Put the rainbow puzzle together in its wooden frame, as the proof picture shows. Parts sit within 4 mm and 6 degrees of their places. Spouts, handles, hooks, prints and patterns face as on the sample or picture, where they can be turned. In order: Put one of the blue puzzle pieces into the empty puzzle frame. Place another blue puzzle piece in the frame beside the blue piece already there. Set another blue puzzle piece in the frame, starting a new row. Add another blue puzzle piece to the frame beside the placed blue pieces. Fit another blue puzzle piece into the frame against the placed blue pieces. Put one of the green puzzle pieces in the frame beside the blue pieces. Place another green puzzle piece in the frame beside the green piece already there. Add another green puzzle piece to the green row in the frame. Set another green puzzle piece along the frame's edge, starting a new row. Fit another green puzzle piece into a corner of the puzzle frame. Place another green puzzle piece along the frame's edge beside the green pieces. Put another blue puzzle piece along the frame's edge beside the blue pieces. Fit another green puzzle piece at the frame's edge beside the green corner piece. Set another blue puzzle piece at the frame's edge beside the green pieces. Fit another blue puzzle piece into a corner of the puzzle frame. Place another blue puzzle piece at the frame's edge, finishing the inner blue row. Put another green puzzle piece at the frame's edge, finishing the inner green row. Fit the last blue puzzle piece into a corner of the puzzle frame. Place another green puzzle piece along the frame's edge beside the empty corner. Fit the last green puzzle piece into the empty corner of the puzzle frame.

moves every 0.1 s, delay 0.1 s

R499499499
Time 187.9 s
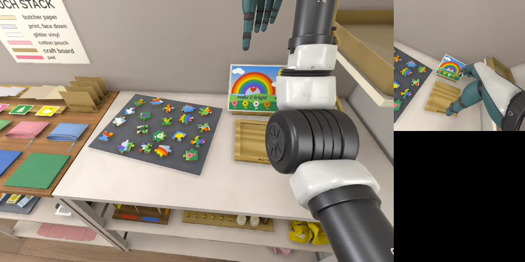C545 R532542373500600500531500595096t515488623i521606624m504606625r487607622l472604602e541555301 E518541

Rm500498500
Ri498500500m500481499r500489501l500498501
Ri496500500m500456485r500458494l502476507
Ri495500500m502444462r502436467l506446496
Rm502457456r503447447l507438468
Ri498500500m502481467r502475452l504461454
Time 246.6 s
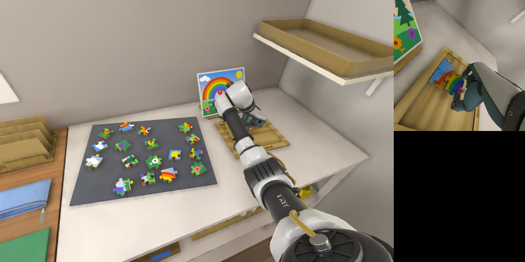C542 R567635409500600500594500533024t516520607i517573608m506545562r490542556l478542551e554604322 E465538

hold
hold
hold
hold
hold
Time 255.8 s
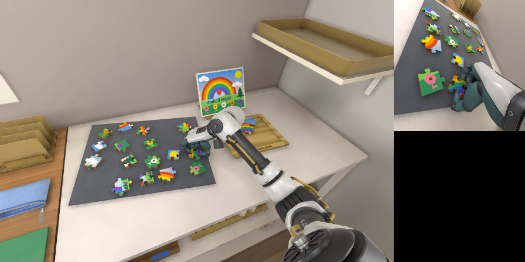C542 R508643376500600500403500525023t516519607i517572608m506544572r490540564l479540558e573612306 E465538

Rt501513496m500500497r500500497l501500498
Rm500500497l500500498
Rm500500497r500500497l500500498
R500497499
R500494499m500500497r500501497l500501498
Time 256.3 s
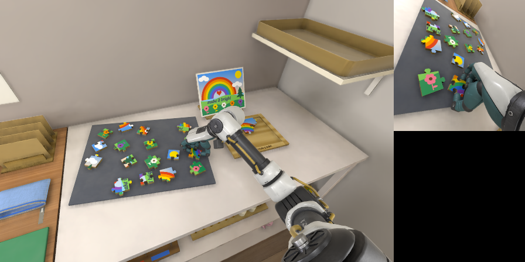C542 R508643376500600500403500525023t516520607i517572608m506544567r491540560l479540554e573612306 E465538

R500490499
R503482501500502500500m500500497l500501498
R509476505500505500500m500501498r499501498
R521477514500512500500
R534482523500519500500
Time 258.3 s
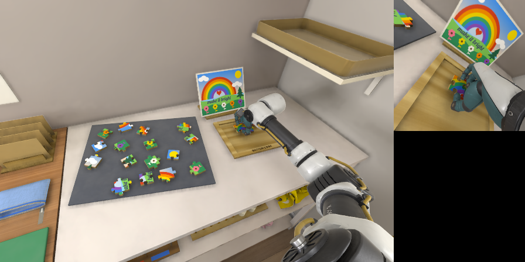C542 R557639410500600500467500594024t516520607i517572608m506545563r490543555l478542551e588595310 E465538

hold
R500500498
R500502498
R500502498
R499502498
R499501499
R499502499
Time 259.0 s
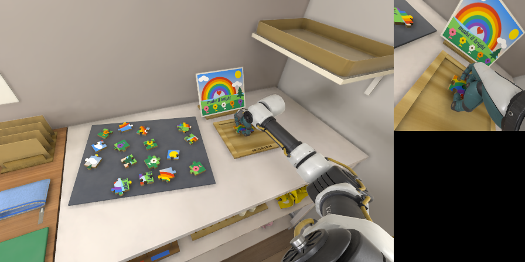C542 R557641410500600500467500594024t516520607i517572608m506545563r490543555l478542551e587596310 E465538

R499501498
R499502497
R499502497
R499502498
R499501499
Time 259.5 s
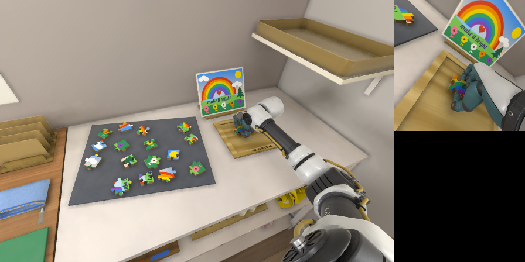C542 R557642410500600500467500594024t516520607i517572608m506545563r490543555l478542551e587597309 E465538

R500499499
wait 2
Rt500506498i501494498
R500498499t499500500i500499500
Rt499498500i500502500
Rt499496501i500504500
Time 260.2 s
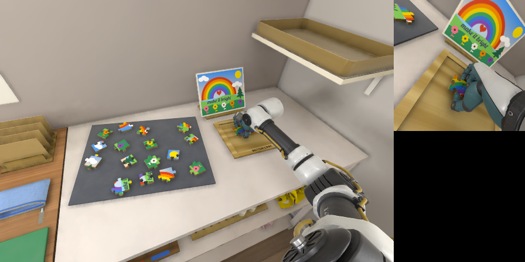C542 R557643410500600500467500594024t516520607i517573608m506545563r490543555l478542551e587597309 E465538

Rt499496500
hold
Rt500500499i499501500m500499505r500499502l500499501
Rm500499506r500498506l501498505
Rt501501500m500500506r500498505l500498504
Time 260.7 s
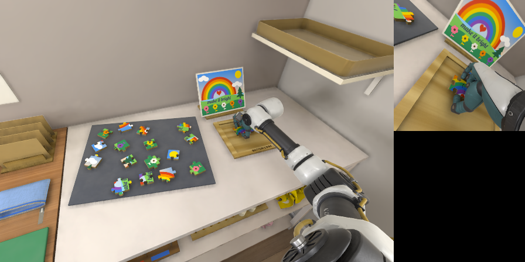C542 R557643410500600500467500594030t515516607i516577608m506545565r490543556l478542551e586597309 E465538

Rm500500506r500500505l501498506
Rm500499505r500499505
Rm500499504r500499505l501499504
Rm500499503
R500496498t500499500i500501500
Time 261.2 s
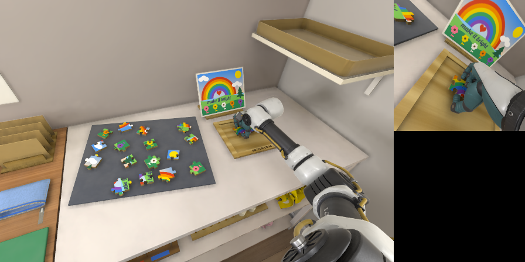C542 R557643410500600500467500594029t516517607i516577608m506544573r490540564l479539558e587597309 E465538

R500491498m500500501
R498485498
R489478498500502500500
R477475498500503500500
R458478497500506500500
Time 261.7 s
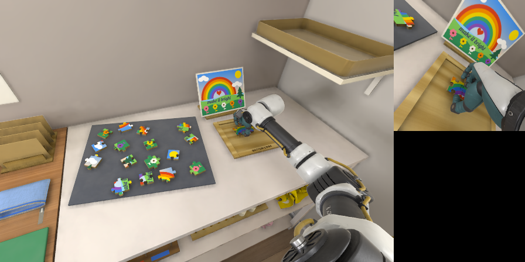C542 R555639410500600500468500595030t516516607i516578608m506543574r490540566l479539559e587596310 E465538

R443486495500508500500
R432493494500510500500
R429496495500511500500
R428498495500511500500
R431498495500511499500
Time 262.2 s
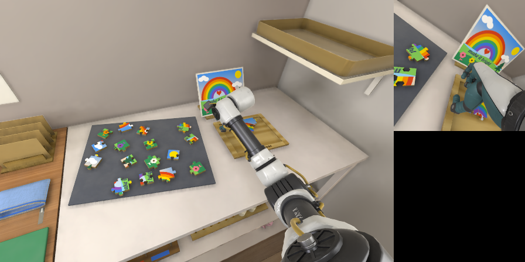C542 R529633408499600500481500598030t516516607i516578608m506543574r490540566l479539559e562610313 E465538

R430498494500511499500
R430498494500511499500
R429498494501511500500
R429498494501510500500
R428499494501511500500
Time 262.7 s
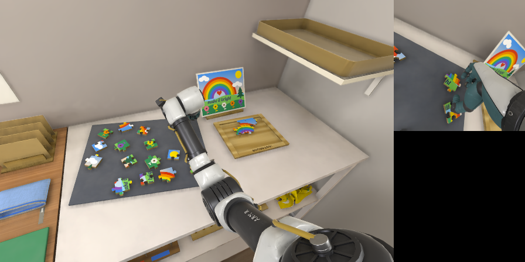C542 R495633406500600500500500600030t516516607i516578608m506543574r490540566l479539559e522614312 E465538

R429499495500511499500
R435502495500510499500
R445505495501508500500
R461512496501506500500
R475513497500504500500
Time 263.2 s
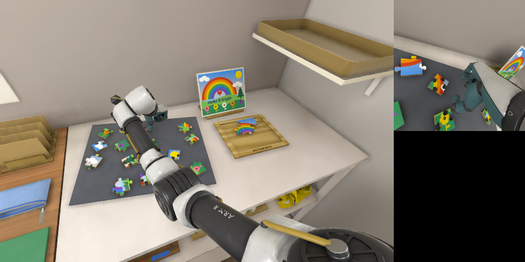C542 R462634404500600500517500598030t516516607i516578608m506543574r490540566l479539559e496601310 E465538

R489509498500502500500
hold
hold
R500498498
hold
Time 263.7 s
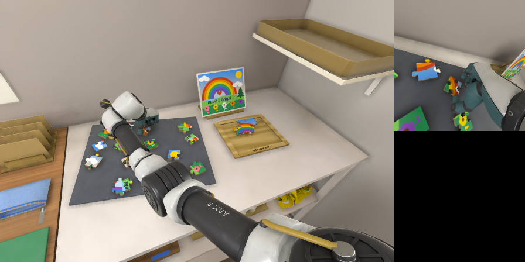C542 R455638403500600500521500598030t516516607i516578608m506543574r490540566l479539559e492596310 E465538

R500501499
R501506499
R501509499500501500500
R500509498
R500505499
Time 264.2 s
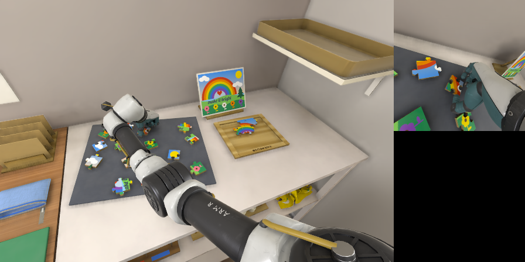C542 R455641403500600500522500598030t516516607i516578608m506543574r490540566l479539559e492596310 E465538

hold
hold
R500498498
hold
Rt500505500i500495500
Rt501512500i501489500
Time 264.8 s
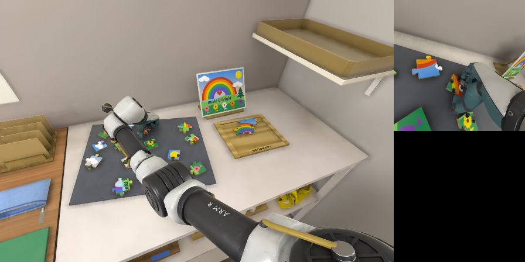C542 R455643403500600500522500598030t516516607i516578608m506543574r490540566l479539559e492597310 E465538

Ri501488500
Rt500504500i500499499
Rt500503498i501495497m500500498r500500498l500501499
Rt500508496i502490494m500500497r500500497l501500497
Rt501509496i502488495m500500497
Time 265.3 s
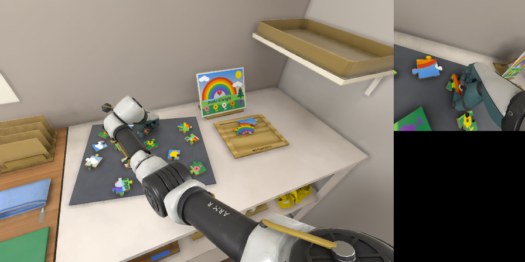C542 R455643403500600500522500598023t516521608i516574608m506544574r490540566l479539559e492597310 E465538

Rt501511497i502487496m500500497r500500497l501500497
Rt501513496m500500497r500500497l501500497
Rm500500497
Rm500500497r500500497l500500498
hold
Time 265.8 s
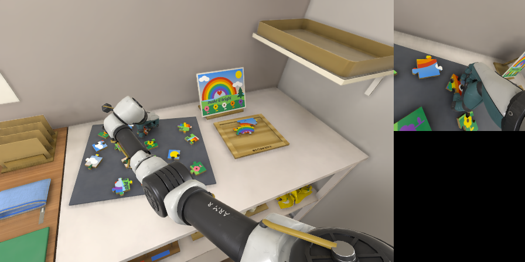C542 R455643403500600500522500598023t517520607i517573608m506544569r490540561l480539554e492597310 E465538

R500496499m500500497r500501497l500501498
R500492499
R503485499m500500497
R508477498500499500500
R522474499500497500500m500501498r499501499l500501499
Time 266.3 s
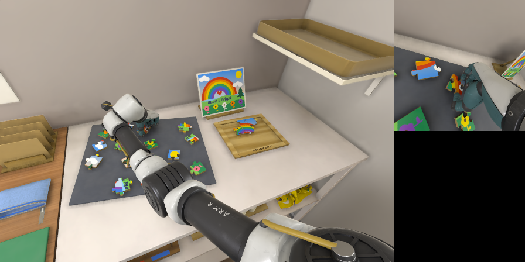C542 R456639403500600500522500598023t517520607i517573608m506544565r490541558l479540552e492597310 E465538

R540477501500495500500
R557484503500493500500
R566490504500492500500m500501499r500501499l500501499
R570495504500491500500
R571497504500491500500
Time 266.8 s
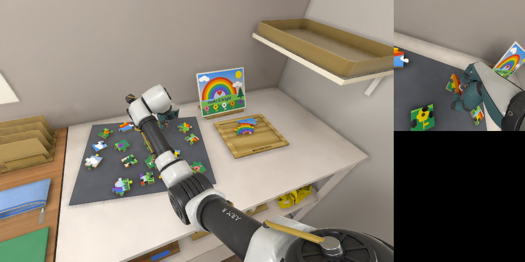C542 R480632405500600500511500599024t517520607i517573608m506545563r490542556l478541551e505607310 E465538

R570497505500492500500
R571498506500492500500
R570498507500492500500
R568499507500492500500
R568498507500492500500
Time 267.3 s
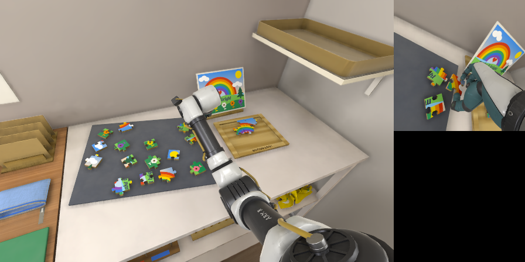C542 R514632408500600500497500600024t517520607i517573608m506545563r490542556l478542551e537614314 E465538

R567499507500491500500
R568499508500491500500
R568499508500491500500
R571499508500491500500
R571499508500491501500
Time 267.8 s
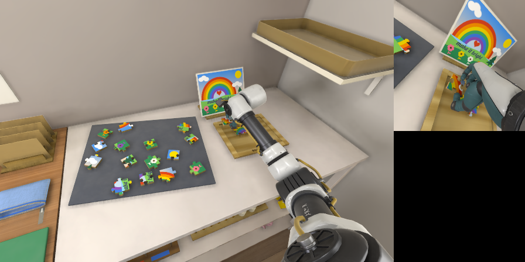C542 R547632413501600500482500598024t517520607i517573608m506545563r490542556l478542551e573604314 E465538

R567502508500492501500
R560505508501492501500
R545511505501494500500
R531514503500496500500
R517513501500498500500
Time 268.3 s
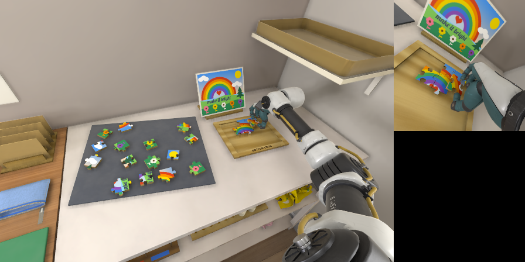C542 R577637418500600500469500595024t517520607i517573608m506545563r490542556l478542551e588589314 E465538

R507507499
hold
hold
hold
hold
hold
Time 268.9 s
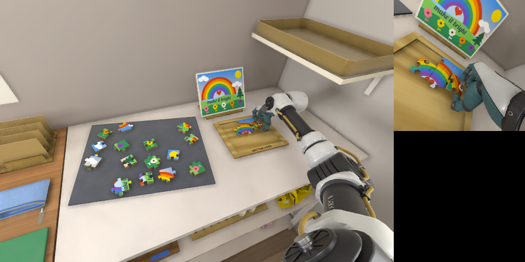C542 R579639418500600500468500595024t517520607i517573608m506545563r490542556l478542551e587589315 E465538

R499498498502499498500
R498498498506499496500
R497499497508499496500
R498500497506500497500
R499501497503500499500
R499501498
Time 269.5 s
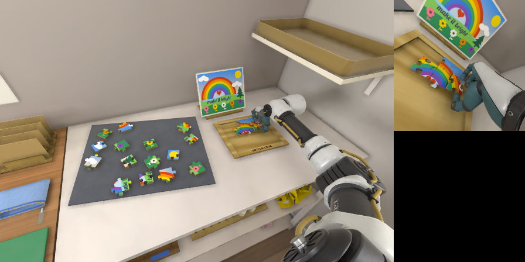C542 R579640418504600508467494594024t517520607i517573608m506545563r490542556l478542551e591589311 E465538

R500501498
R500499497500501500500
R501499497499501500500
R501499498496501502500
R500500499494500503500
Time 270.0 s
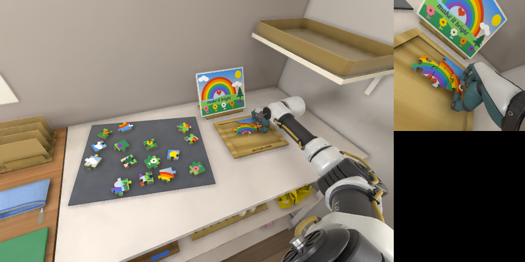C542 R579641418504600508467494594024t517520607i517573608m506545563r490542556l478542551e590590311 E465538

R498499499493500504500
R497499498494499503500
R498499498
R499499498
hold
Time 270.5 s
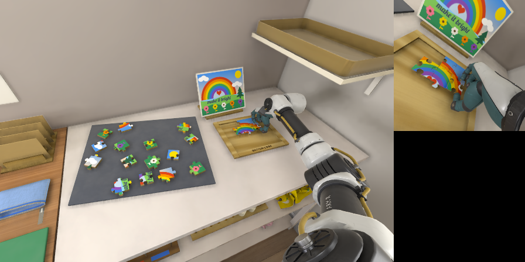C542 R578641418500600499467501594024t517520607i517573608m506545563r490542556l478542551e586590315 E465538

hold
Rt500507498i501493498
Rt500501500i500499500
R500498498t500498500i500502500
Rt498496500i499504500
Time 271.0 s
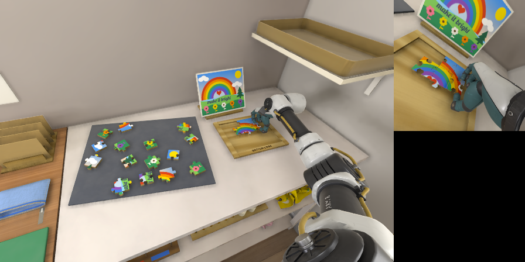C542 R578641418500600499467501594025t517519607i517573607m506545563r490542556l478542551e586590315 E465538

hold
Rt500498500
Ri500503501
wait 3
R499493498t499498502i498505503m500499505r500500503l500499503
R497486498501501499500i498506503m500498507r500499504
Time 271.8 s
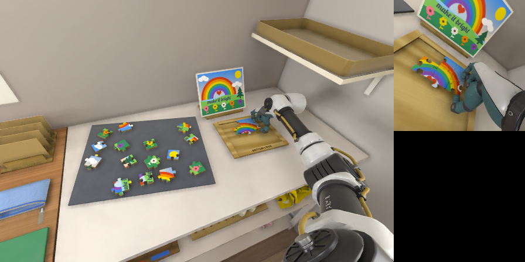C542 R578641418500600499467501594030t516516607i516577607m506545563r490542556l478542551e586590315 E465538

R488480497501503499500i499504502m500499508r500498507l501498506
R475478495501507500500i500499500m500499507l500499503
R458481493500511500500r500500504
R445485492500515500500i500498499m500500503r500500502l500500502
R436491491500517500500r500500502
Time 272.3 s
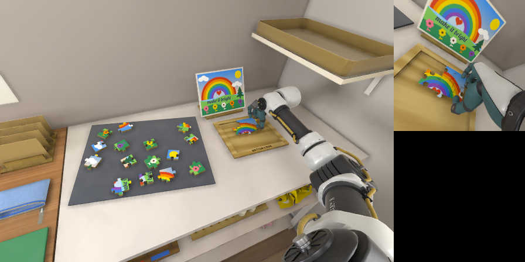C542 R569634416500600500475500597033t515514609i515580610m506543573r490540563l478540556e588590313 E465538

R432493490500519500500r500500502
R432495489500519500500l500500502
R432495489500519500500r500500501
R432495491500519500500
R432496492500519499500l501500501
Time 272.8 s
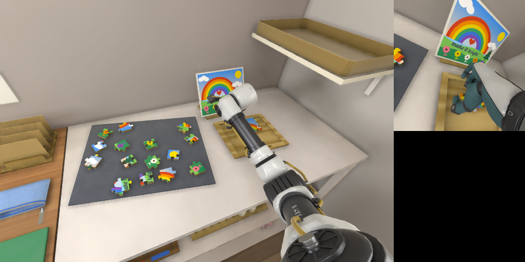C542 R538631412500600500506500600032t515514609i515579609m506544574r490540566l478540559e562609315 E465538

R435499495500517499500
R438502497500516499500
R444506500500514499500
R451510502500512499500
R464515502501509500500
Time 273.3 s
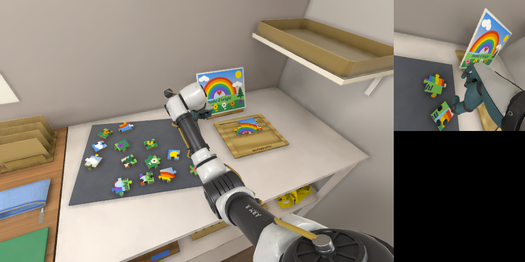C542 R506632410500600500535500594033t515514609i515579609m506544574r490540566l479539560e524611315 E465538

R476516502501506500500
R489510500
hold
R500498499
hold
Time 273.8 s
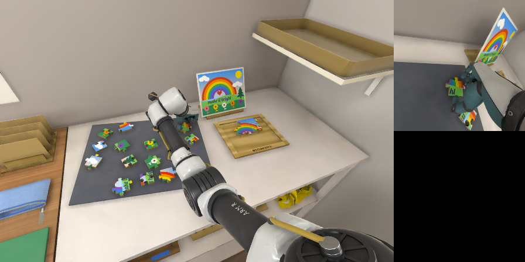C542 R496638411500600500543500590033t515514609i515579609m506544574r490540566l479539560e513607315 E465538

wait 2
R500504498500501500500
R501509498
R501511498
R501507499
R500503499
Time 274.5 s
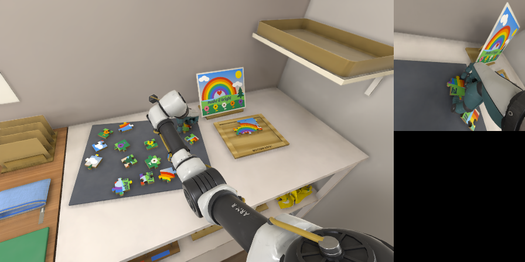C542 R496642411500600500544500590033t515514609i515579609m506544574r490540566l479539560e514608314 E465538

hold
hold
hold
Rt502512497i502488498
hold
hold
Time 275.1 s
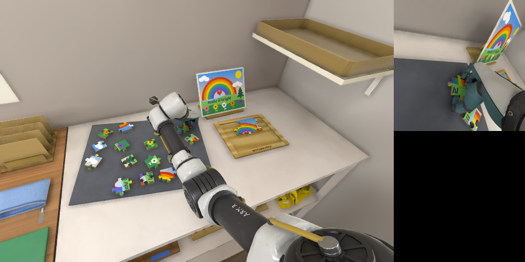C542 R496643411500600500544500590027t516518608i516575609m506544574r490540566l479539560e514608314 E465538

Rt499499500i500501499
Rt499504499i500496498m500500498r500500497l500500498
Rt500509498i501491496m500500497
Rt500511498m500500497r500500497l501500497
Rt501514496i502487495m500500497r500500497
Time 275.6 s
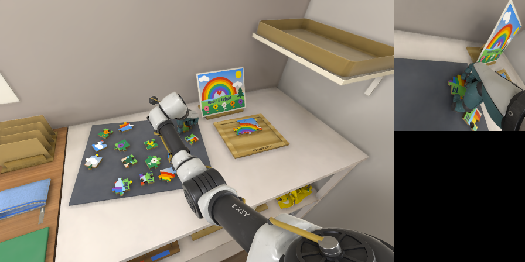C542 R496643411500600500544500590027t516518608i516576608m506544572r490540564l479540558e514608314 E465538

Rm500500497r500500497l501500498
Rm500500497r500500497l500500498
Rm500500497r500500497l500500498
Rt501510497i502490497
Rt500503499i500496499m500500501r500500501l501500500
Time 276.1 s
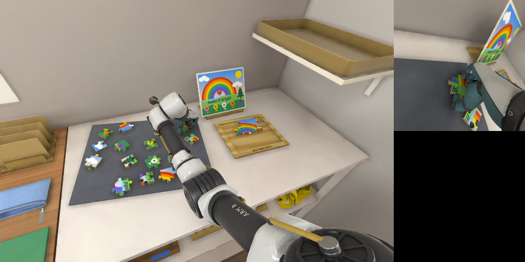C542 R496643411500600500544500590026t516519608i516576608m506544567r490540560l479540555e514608314 E465538

Rt499499500i500501500l500500501
R500497498t499497502i499503500
Rl500500501
Rt500498501i500502500
Rt500499499m500500502r500500502l500500502
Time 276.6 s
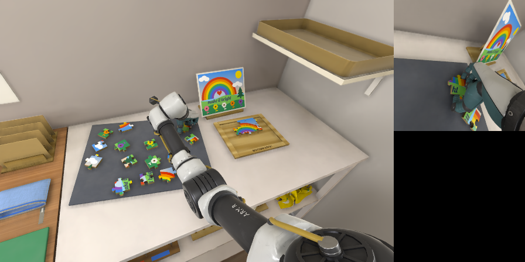C542 R496642411500600500544500590030t515516609i516578608m506544569r490540561l479540556e514608314 E465538

Rm500500504
Rm500500504r500500502
Rt500500499m500500503r500500502l500500502
Rm500500502r500500502
hold
Rt501511499i501488500m500500501r500500502l500500501
Rt500502500i500498499
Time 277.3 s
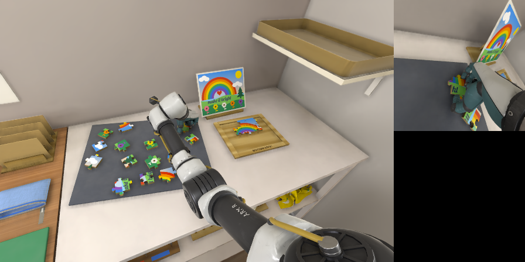C542 R496642411500600500544500590030t516516607i516579608m506544574r491540565l478540559e514608314 E465538

Rt500504500i500496499m500500498r500501499l501500499
Rt500508498i501493496m500500497r500500497l501500497
Rt501510498i502490497m500500497
Rm500500497r499500497
Rt501513496i502487496m500500497r499500497l500500498
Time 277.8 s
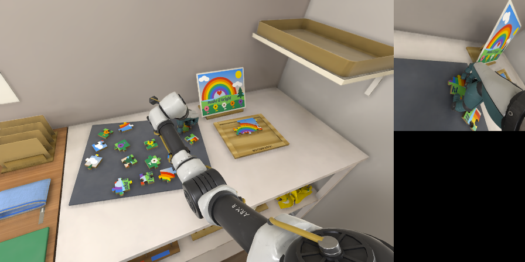C542 R496642411500600500544500590026t516519608i516576608m506544571r491540563l479540557e514608314 E465538

Rm500500497l500500498
Rm500500497r500500497l500501498
hold
Rm500500497r500501497l500501498
R500498499
R500494499m500500497r500501498l500501498
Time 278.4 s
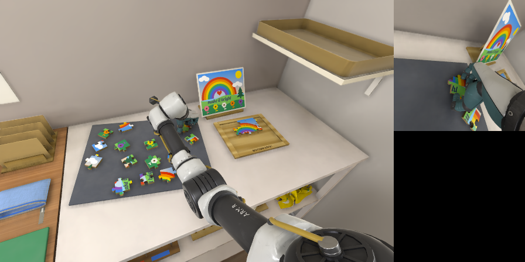C542 R496642411500600500544500590026t517519607i516576608m506544566r490540558l478541553e514608314 E465538

R501489499
R506480499
R514473498500498500500t499512496m500501499r500501499l500500499
R530472498500496500500
R544476498500494500500
